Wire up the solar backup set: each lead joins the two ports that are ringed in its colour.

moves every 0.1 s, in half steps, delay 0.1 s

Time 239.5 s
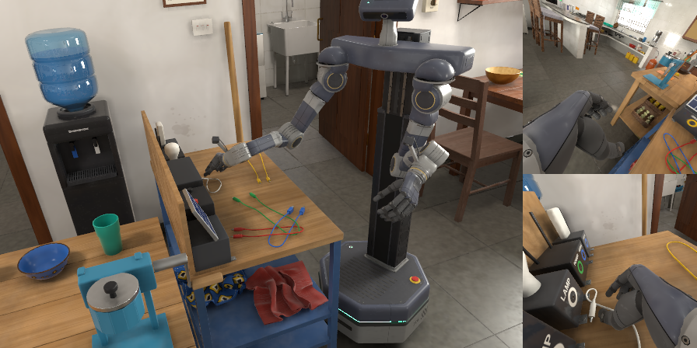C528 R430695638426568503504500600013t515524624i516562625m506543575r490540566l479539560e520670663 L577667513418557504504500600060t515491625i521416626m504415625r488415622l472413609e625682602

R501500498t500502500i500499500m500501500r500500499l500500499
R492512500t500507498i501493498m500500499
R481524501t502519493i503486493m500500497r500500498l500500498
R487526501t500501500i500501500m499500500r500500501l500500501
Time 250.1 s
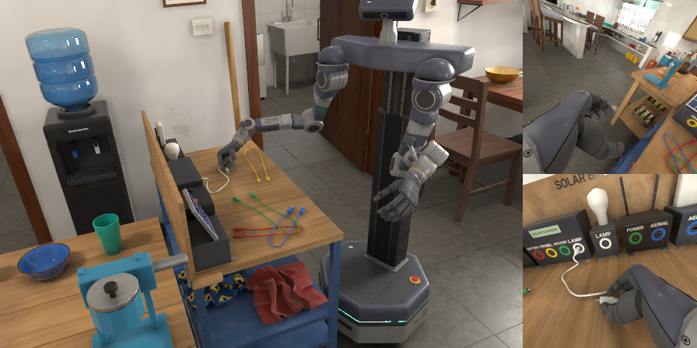C528 R450701653508567426401500489002t516535624i516559624m507545563r490543556l478542551e549670705 L577667513418557504504500600060t515491625i521416626m504415625r488415622l472413609e625682602

hold
hold
R504496501500488500500
R503496503500474500500
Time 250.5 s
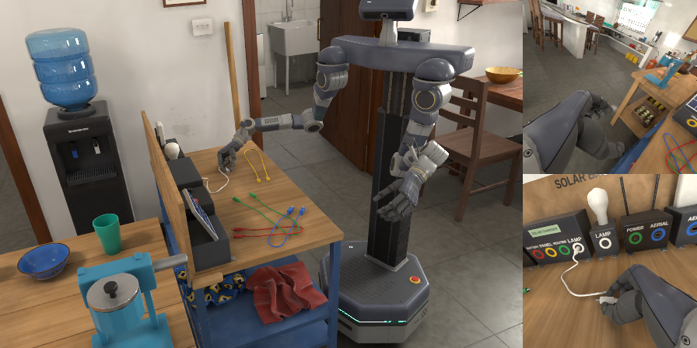C528 R450701653508567426401500489002t516535623i516559624m507545563r490543556l478542551e549670706 L577667513418557504504500600060t515491625i521416626m504415625r488415622l472413609e625682602

R503494503500468500500
R505494503500468500500
R505496503500468500500
R506496502500466500500
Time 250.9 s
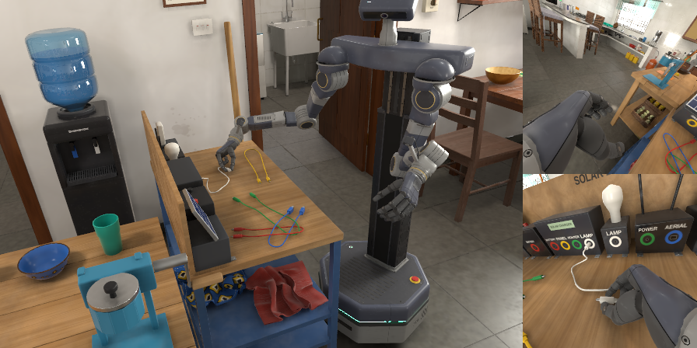C528 R451701654524567430405500468002t516535623i516559624m507545563r490543556l478542551e540665708 L577667513418557504504500600060t515491625i521416626m504415625r488415622l472413609e625682602

R506498502500466500500
R506500502500468500500
R506502502500470500500
R506502502500472500500t500505499i501496499
